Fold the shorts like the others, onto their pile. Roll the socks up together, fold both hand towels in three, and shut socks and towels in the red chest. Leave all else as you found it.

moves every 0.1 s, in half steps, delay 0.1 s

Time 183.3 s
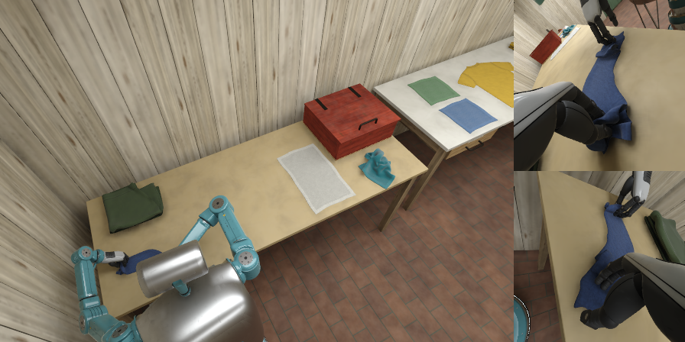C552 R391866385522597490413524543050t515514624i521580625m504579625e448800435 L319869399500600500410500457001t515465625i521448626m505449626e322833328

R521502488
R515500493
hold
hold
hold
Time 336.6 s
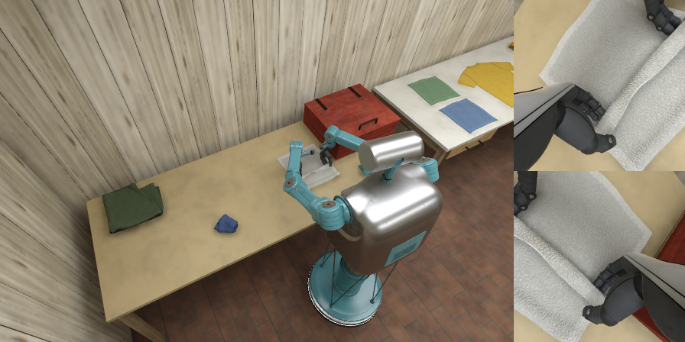C552 R592865549526580445466561572039t515521624i521574625m504576625e649810518 L547865527518579442524439424038t515479625i521426625m504425625e533806465

R495500510508500503500m500498500 L495500510508500501500m500503501
R490502517512500505500m500496500 L490500517514500503500
R488500523515500507500m500496500 L488500523516500505500m500502500
R488500527517500510500 L486500527518500506500
R485500529517500510500 L485500529520500506500
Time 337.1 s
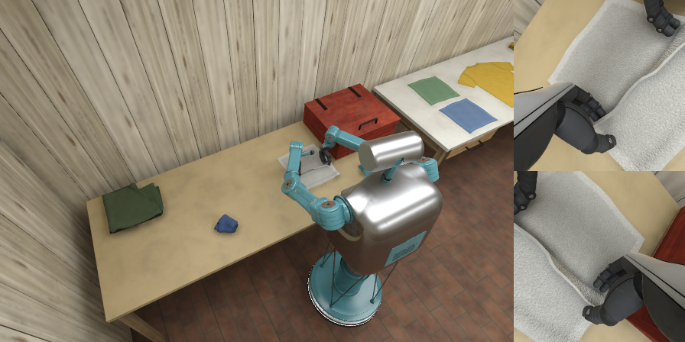C552 R590865553523585453464553577037t515521624i521572625m504573625e650811518 L545865531516585449525447419036t515479625i521428625m504427626e532807464

R485498531517500508500 L485498531520500506500
R483496531517500508500 L485496531517500508500
R485496531517500510500 L483496531517500508500
R485496531519500510500 L485496531520500506500
R485494531519500510500 L483496533520500506500
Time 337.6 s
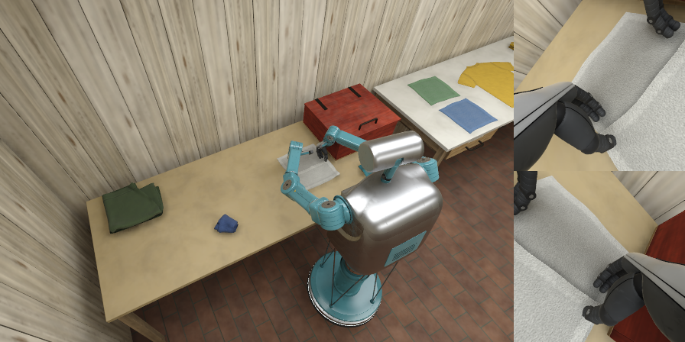C552 R586865562516593467460537584036t515521624i521572625m504572625e650811518 L541865540511593464528463412036t515479625i521428625m504427626e531807464

R483494533517500508500 L483494533520500506500
R483494533517500508500 L483492533520500506500
R483494533517500510500 L483494533520500506500
R483492533519500510500 L483494533520500506500
R483490533519500510500 L485490533520500506500
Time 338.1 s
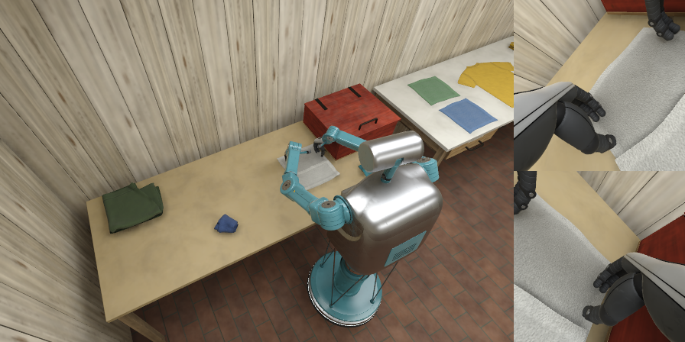C552 R582863571509598483458519589036t515521624i521572625m504572625e650810518 L536863549506598481529481406036t515479625i521428625m504427626e530807463

R481492530517500508500 L483490533517500508500
R483492529515500507500 L485490531518500506500
R486492525513500507500 L488492525514500503500
R490494517510500505500 L490496517510500503500
R495496510506500503500 L495496510506500503500
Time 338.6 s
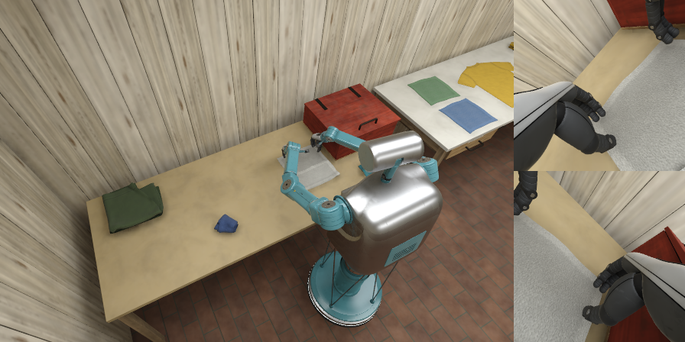C552 R577861580501600498457503590036t515521624i521572625m504572625e648810518 L532861558501600497530497405036t515479625i521428625m504427626e531806464

hold
R500502500 L500500500
hold
L500502502
R495504510 L495506510
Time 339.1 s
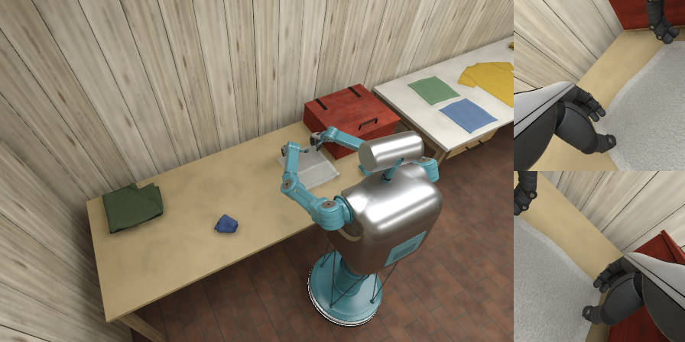C552 R576861581500600500457500590036t515521624i521572625m504572625e648810518 L532861559500600499530499405036t515479625i521428625m504427626e531806464

R490508519 L493508515500498500500
R490512521 L492512519502496500500
R490516519 L492518517502496500500
R492520517 L495520516500496500500
R493520513 L495520512
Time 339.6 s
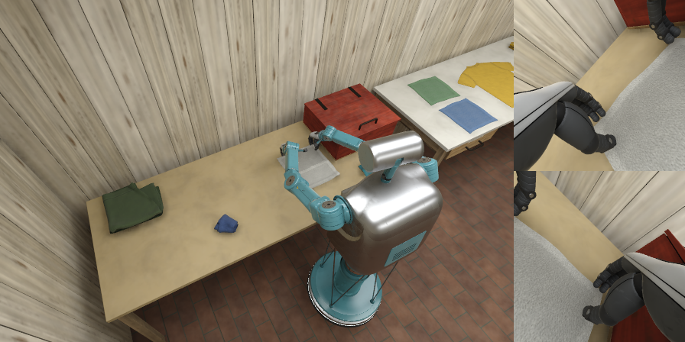C552 R574863585500600500457500590036t515521624i521572625m504572625e641806518 L530863563500600500532500405036t515479625i521428625m504427626e536803468

R497522510 L497522508
R497522506 L497520506
L498512502
R500504500
hold
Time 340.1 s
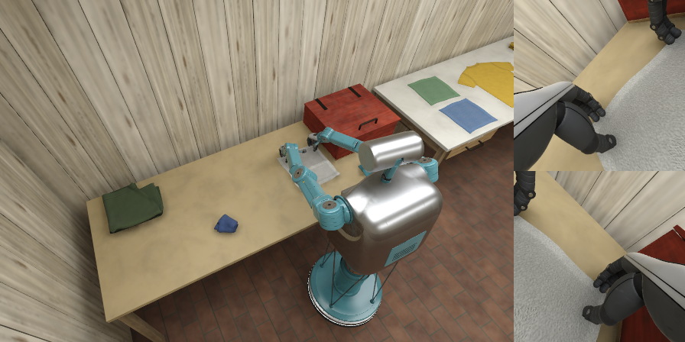C552 R573868587500600500457500590036t515521624i521572625m504572625e635803516 L529868565500600500533500406036t515479625i521428625m504427626e544798474

hold
hold
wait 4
R500502500 L500502500
R500504500 L498504502
R500504500 L500506502
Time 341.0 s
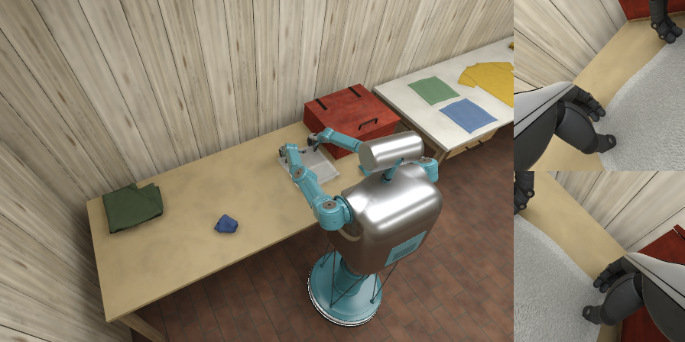C552 R573869587500600500457500590036t515521624i521572625m504572625e635803516 L529869565500600500533500406036t515479625i521428625m504427626e545798474

R500504500 L502506500
R500508500 L500506498
Rt500501500 L500504498m500501500
R500506500 L500504498
hold
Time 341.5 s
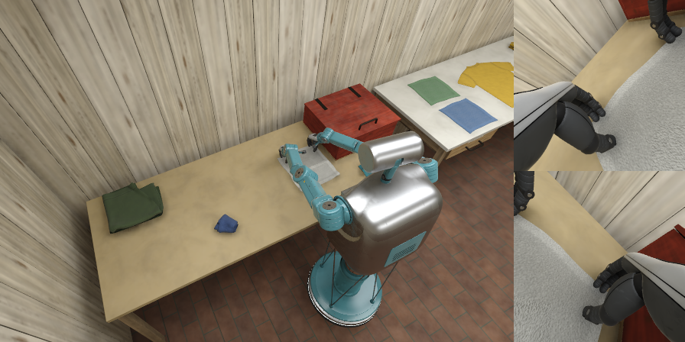C552 R573869587500600501457500590036t515521624i521571625m504572625e634803516 L529869565500600500533500406035t515479625i521428625m504428626e546798474

hold
Rt500503500i500498500m500498500 L500504498t500497500i500503500m500504500
R502506496t500505500i500496500m500496500 L502506496t500495500i500505500m500506500
R503506494t500505500m500496500 L503506494t500495500i500505500m500506500
R505506494498500500500t500505500i500496500m500496500 L501506494t500495500i500505500m500506500
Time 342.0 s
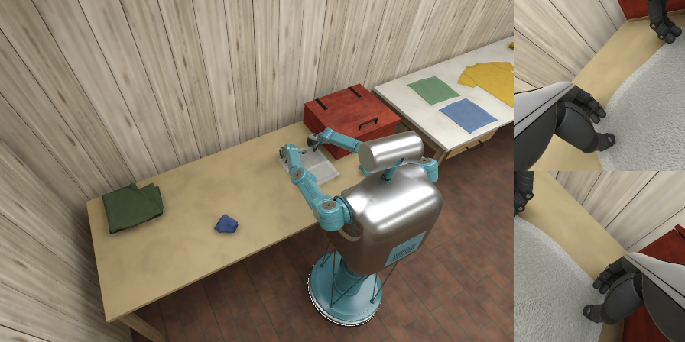C552 R573869587500600501457500590032t515523624i521570625m504570625e635803516 L529870565500600500533500406030t515476625i521431625m504431626e543800473

R505506494t500505500i500496500m500496500 L501506494500500500500t500495500i500505500m500506500
R505506494t500505500i500496500m500496500 L501508492t500495500i500505500m500506500
R505508494t500505500i500496500m500496500 L501508492t500495500i500506500m500506500
R505508494t500505500i500496500m500496500 L501506492t500494500i500506500m500506500
R505508494t500505500i500495500m500496500 L501508492t500494500i500506500m500506500
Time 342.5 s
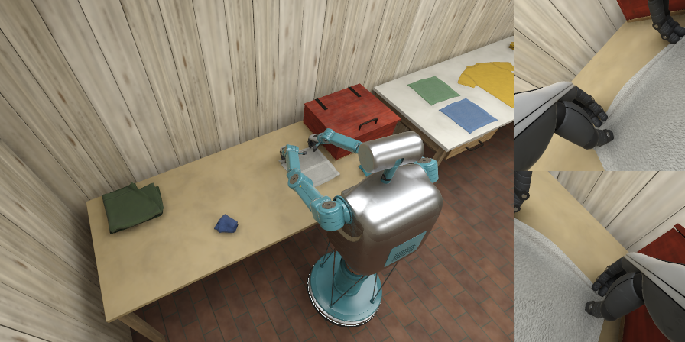C552 R574869586500600500457500590019t515530625i521564625m504563625e638806517 L530870563500600501533501406014t515469625i521439626m504440626e540804470

R505508494t500505500i500495500m500496500 L501508492t500493499i500507499m500506499
R505508494t501505500i500495500m500496500 L501508492t500493499i500507499m500507499
R505508494t501506500i500495500m500496501 L501508494t500493500i500506500m500506500
R507508495t501506500i500495500m500496501 L501508492i500505500m500505500
R507508495t500506500i500494500m500495500 L501510490t500498499i500507498m500501499
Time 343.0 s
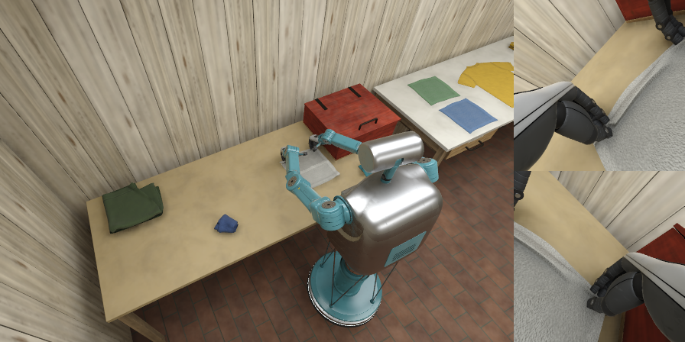C552 R574869584500600500457500590006t515536625i521557626m504558626e640808517 L530869562500600501533501406003t515465626i521446626m504447627e537806468

R505508494t500507499i500493499m500494499 L501510490t500490497m500504498
R505510494t500509499i500493499m500493499 Lt501482494i499510496m500507497
Rt501504499i500497499m500493499 Lt502476491i498514494m500509496
R504510498t501509497i499492497m500496498 Lt502475491i498515494
Rt502518494i499487495m500493496
